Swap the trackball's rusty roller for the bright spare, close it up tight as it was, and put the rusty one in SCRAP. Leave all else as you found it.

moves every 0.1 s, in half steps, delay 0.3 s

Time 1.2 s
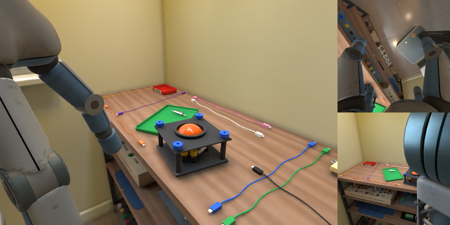C522 R465530283500600500420500561160t500407658i593500658m500593658r407500658e396487282

hold
B500500503
B498500511
B496500523
B495500535
R500500502 B494500544
B492500553
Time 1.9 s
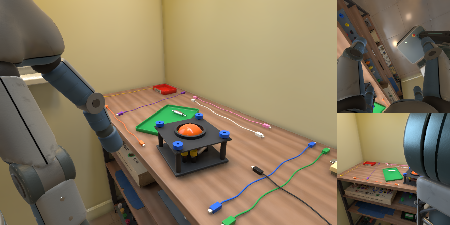C522 R465530285500600500419500559160t500407658i593500658m500593658r407500658e396487282

B491499561
B490499568
R500500502 B489499572
B489499575
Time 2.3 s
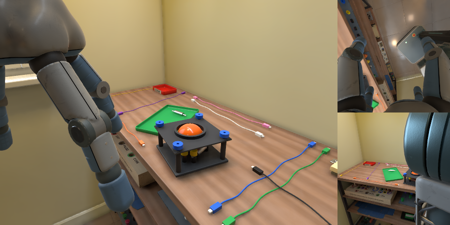C522 R465530296500600500412500547160t500407658i593500658m500593658r407500658e397487283

B489499578
B488499579
B488499578
B489499574
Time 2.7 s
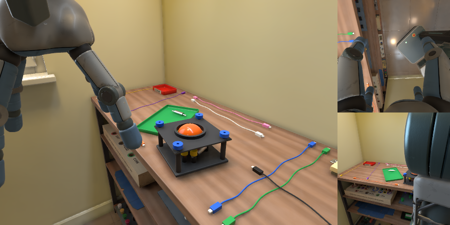C522 R462530313500600500404500526160t500407658i593500658m500593658r407500658e398487286

B490499570
B491499564
B491499556
B493499548
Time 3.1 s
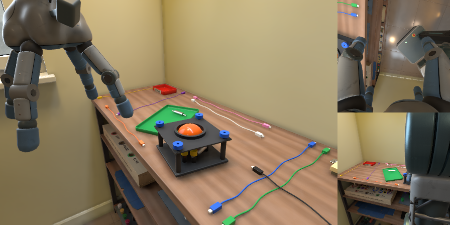C522 R454530330500600500400500503160t500407658i593500658m500593658r407500658e399487288

B494499538
R500500500 B496500529
B497500517
R502500498 B499500508
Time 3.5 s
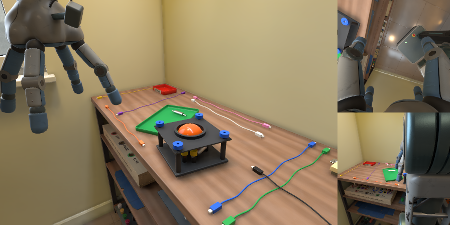C522 R447530340500600500401500487160t500407658i593500658m500593658r407500658e399487290

B504500509
B511500521
B518500538
R497500505 B523501553
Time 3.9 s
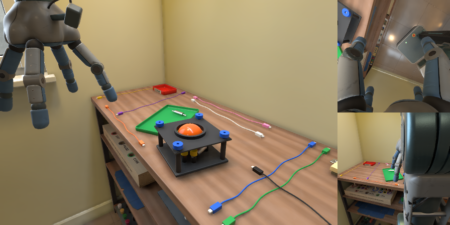C522 R444530342500600500402500482160t500407658i593500658m500593658r407500658e399487291

B528501565
B532502571
R498500502 B534502574
B533502573
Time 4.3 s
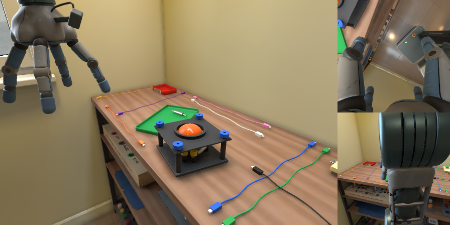C522 R435530360500600500404500470160t500407658i593500658m500593658r407500658e397487301

B531502569
B528502562
B523502551
B517501536
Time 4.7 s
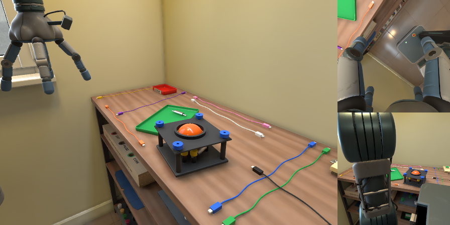C522 R414530387500600500413500451160t500407658i593500658m500593658r407500658e389487321

R504500497 B510501520
R504500497 B504501505
B502501494
B504500487
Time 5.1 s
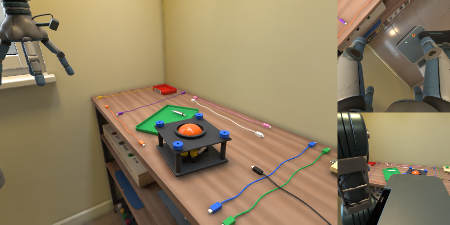C522 R397530401500600500421500439160t500407658i593500658m500593658r407500658e381487334

B508500480
B511500475
R500500500 B513500469
B515500463
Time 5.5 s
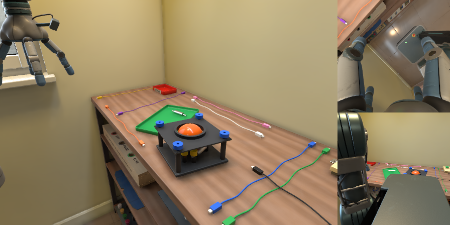C522 R398530402500600500420500441160t500407658i593500658m500593658r407500658e380487335

R502500500 B518500456
B520500451
B522499445
B525499440
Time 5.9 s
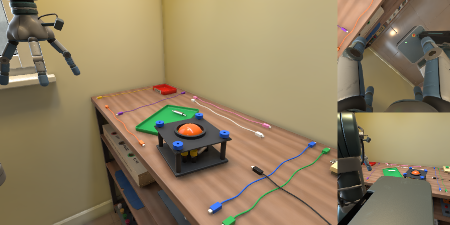C522 R403530402500600500414500449160t500407658i593500658m500593658r407500658e378487337

B527499435
B529498431
B530498426
B531498424
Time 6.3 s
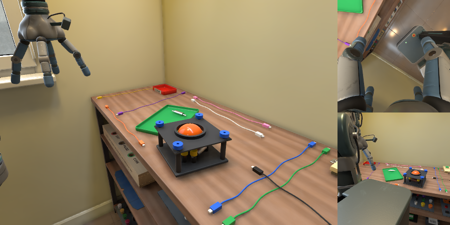C522 R411530401500600500407500464160t500407658i593500658m500593658r407500658e376487341

R500500500 B533498422
B534497418
R500500500 B535497416
B535497415
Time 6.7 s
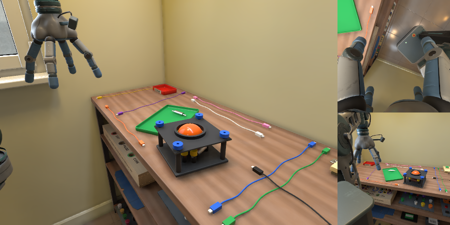C522 R421530398500600500401500485160t500407658i593500658m500593658r407500658e374487347

B535497416
B536497415
B536497416
B536497416
